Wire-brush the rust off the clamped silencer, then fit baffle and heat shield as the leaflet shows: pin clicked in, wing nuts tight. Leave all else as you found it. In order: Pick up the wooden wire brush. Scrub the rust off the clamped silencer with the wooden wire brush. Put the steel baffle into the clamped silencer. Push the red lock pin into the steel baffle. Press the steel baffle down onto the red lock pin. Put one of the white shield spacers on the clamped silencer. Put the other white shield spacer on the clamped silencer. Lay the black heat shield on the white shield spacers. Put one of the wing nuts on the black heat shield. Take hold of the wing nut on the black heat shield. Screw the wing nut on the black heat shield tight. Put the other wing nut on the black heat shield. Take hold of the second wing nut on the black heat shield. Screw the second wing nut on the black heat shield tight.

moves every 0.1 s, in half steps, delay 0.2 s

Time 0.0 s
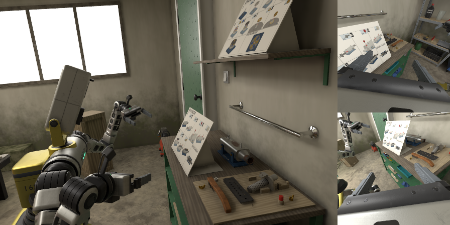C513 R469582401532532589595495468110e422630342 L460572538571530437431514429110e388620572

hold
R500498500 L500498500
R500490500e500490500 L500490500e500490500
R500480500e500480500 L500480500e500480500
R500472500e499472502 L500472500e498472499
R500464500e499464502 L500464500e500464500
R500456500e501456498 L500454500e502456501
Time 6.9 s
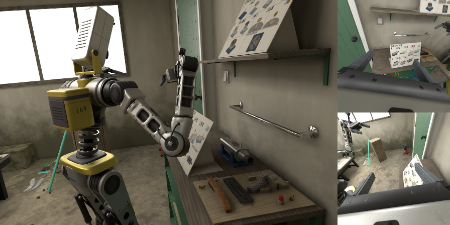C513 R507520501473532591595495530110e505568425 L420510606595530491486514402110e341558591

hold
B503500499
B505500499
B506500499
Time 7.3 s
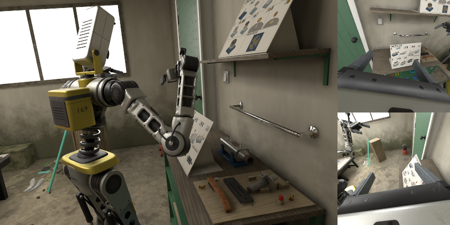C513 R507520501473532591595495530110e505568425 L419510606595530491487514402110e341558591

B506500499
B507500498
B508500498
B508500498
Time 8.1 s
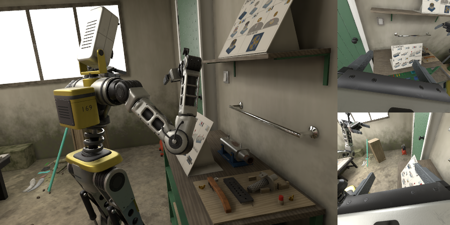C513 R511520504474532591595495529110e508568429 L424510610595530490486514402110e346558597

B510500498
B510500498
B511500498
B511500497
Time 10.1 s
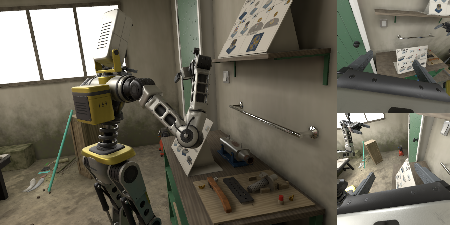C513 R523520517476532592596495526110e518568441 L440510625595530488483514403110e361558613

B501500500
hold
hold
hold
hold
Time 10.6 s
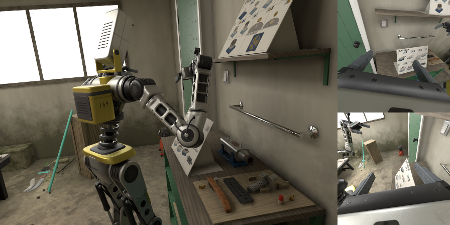C513 R524520517477532592596495526110e518568442 L441510626595530488483514403110e362558614

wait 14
E490503
E467509
E435518
E402527
E375534
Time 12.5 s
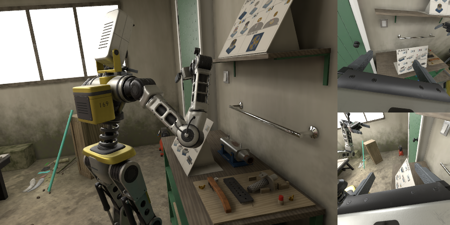C513 R524520517477532592596495526110e518568442 L441510626595530488483514403110e362558614

E357539
E351541
E357540
E374535
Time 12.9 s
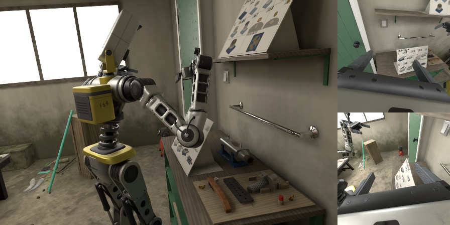C513 R524520517477532592596495526110e518568442 L441510626595530488483514403110e362558614

E401527
E437517
hold
hold
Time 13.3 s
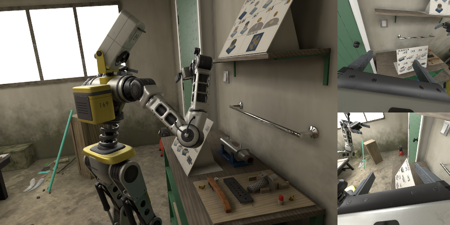C513 R524520517477532592596495526110e518568442 L441510626595530487483514403110e362558614

hold
hold
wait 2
R497510482494498500460
R496524462487496499460
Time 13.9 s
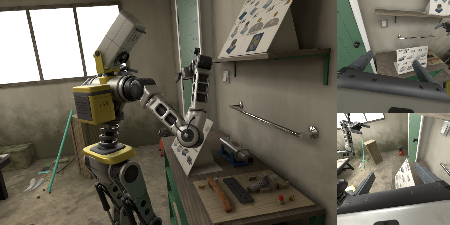C513 R524520517477532592596495526110e518568442 L441510626595530488483514403110e362558614

R496548445483496498460
R497570435479494497460e449518470
R500584430474494496463e430504444
R502588429474492494500e423492435
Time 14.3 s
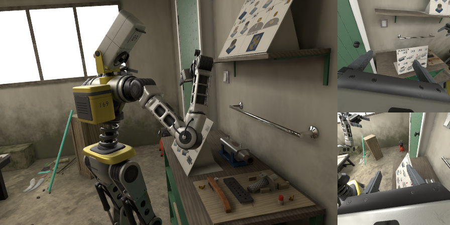C513 R523527508475541588596497529055e512571439 L441510626595530487483514403110e362558614

R503588433473492493500e426482439
R508588436473494493500e427472441
R510590437473494491500e428464444
R510592437473494491500e434462453
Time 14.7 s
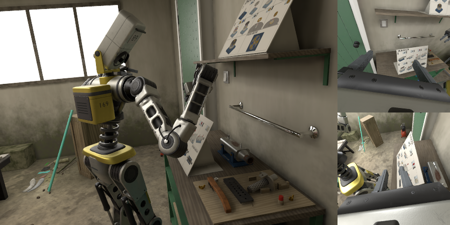C513 R524546493472558577594499535032e495568426 L441510626595530487482514403110e362558614

R513592439475496490500e442474470
R518592442479498491500e448476474
R521592447483502492500e454484483
R524592450486504493500
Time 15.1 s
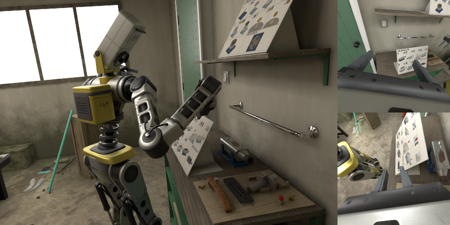C513 R526564481474571565593500538032e485563419 L441510626595530487483514403110e362558614

R528590456490508494500
R531592461495512497500
R534592472500516500500
R537590482505518503500
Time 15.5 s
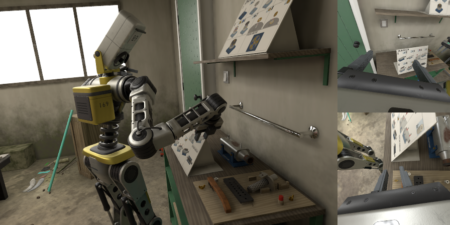C513 R531584470479578558594499535032e477562418 L441510626595530487483514403110e362558614

R533582493507518502500
R527572501509516502500
R516552504507512502500
R507534502504510501500
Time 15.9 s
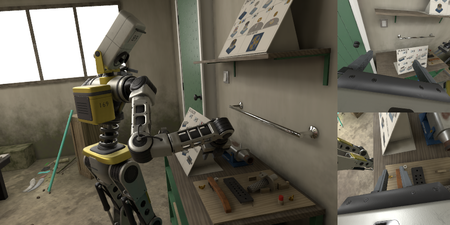C513 R539605466486576564598500522032e475569422 L441510626595530487483514403110e362558614

R502516501
hold
hold
hold
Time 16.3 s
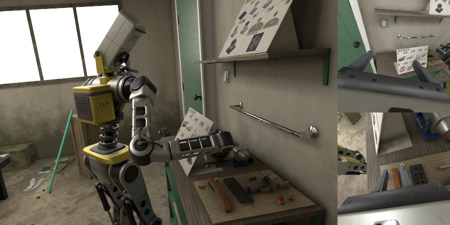C513 R540611467489574567599500516032e475571424 L441510626595530488483514403110e362558614

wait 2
R498518499
R495538497
R495550497
R495554497
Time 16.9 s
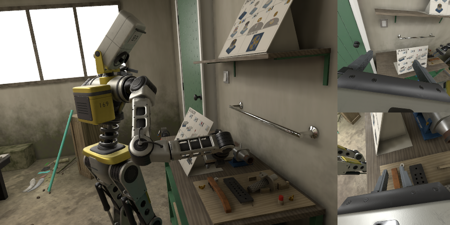C513 R540614466489574567599500516032e474572425 L441510626595530488483514403110e362558614

R498552499
R499546498500500500500
R500538500
R500532500
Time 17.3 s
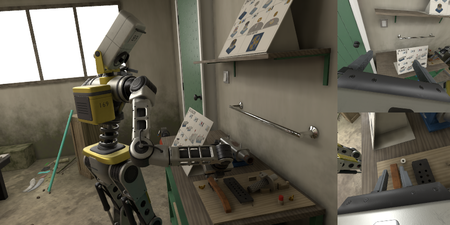C513 R539625466489574567599500516032e474574427 L441510626595530487483514403110e362558614

R500526500500500500500
R500518500
R500510500
hold
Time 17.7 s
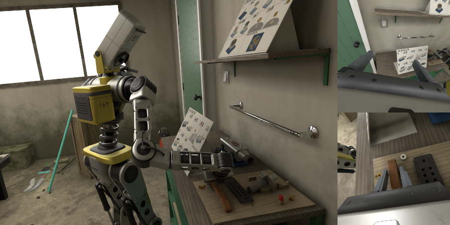C513 R539632466489573567599500516032e475576428 L441510626595530488483514403110e362558614

hold
R500498500500500500468
hold
hold
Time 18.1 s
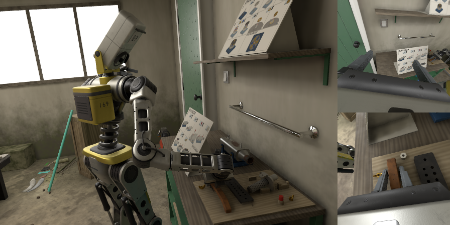C513 R539632466489573567599500516032e475576428 L441510626595530488483514403110e362558614

R500500500
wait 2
R500478500
R505454503e498492494
R520432511497502503500e514488490
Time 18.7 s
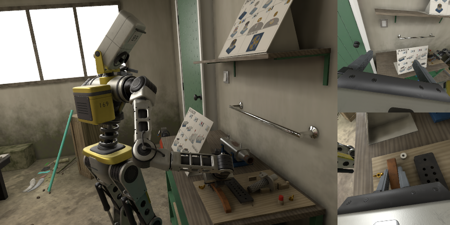C513 R539631466489573567599500516024e475575428 L441510626595530488483514403110e362558614

R535418522493502504500e534484487
R548414533493502504500
R556416541492504502500
R558418549492506502500
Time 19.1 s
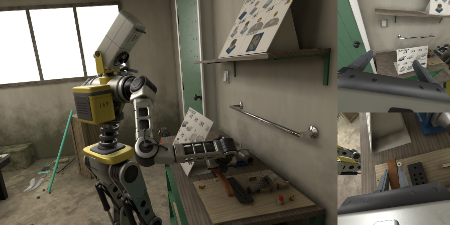C513 R546614470488576564599503515024e481572425 L441510626595530488483514403110e362558614

R559422553492508500500
R556426558491510498500
R554428562493512498500
R552430571493514498500
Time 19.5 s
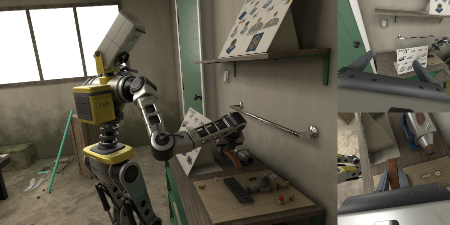C513 R559597481491580560600504509024e496567426 L441510626595530488483514403110e362558614

R547436577493514496500
R543444584495516495500
R539454593497518495500
R535468601499520496500
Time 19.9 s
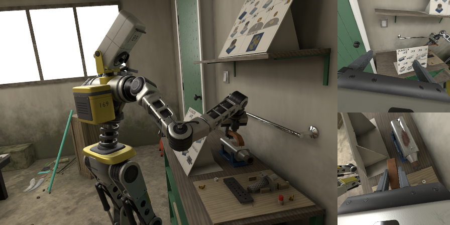C513 R569584498499583556600502498024e512560429 L441510626595530488483514403110e362558614

R529484604501520498500
R526502601505520497500e552462532
R527514596507520496500e545472536
R528530592510522497500e538492544
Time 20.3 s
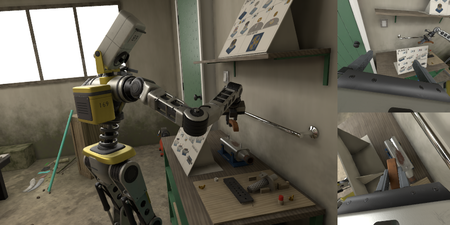C513 R576580520510583555599499484024e526550435 L441510626595530488483514403110e362558614

R531548589512522497500e525532556
R529560579514520496500
R521566565514518496500
R513558540512514497500
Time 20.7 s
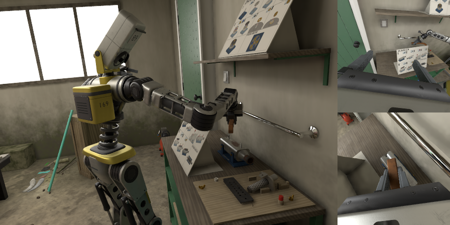C513 R582589538520578559595499468024e531554446 L441510626595530488483514403110e362558614

R505544519508510498500
R502528506
hold
hold
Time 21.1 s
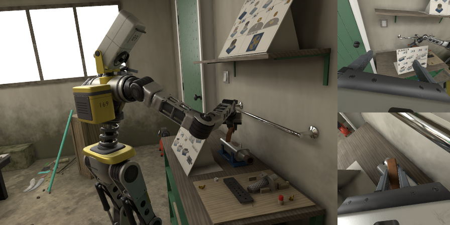C513 R584598544526574562592500461024e530561450 L441510626595530488483514403110e362558614

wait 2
Re503494497
Re514472490
Re521452486
R500498500e522446488
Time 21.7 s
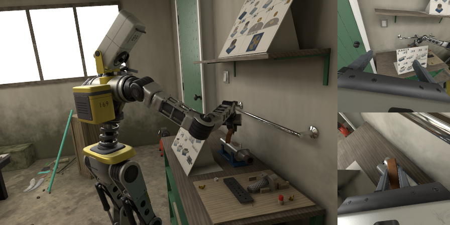C513 R584599544526574561592500461024e529561450 L441510626595530487483514403110e362558614

Re521448493
Re517454494
Re516458498
Re512462497
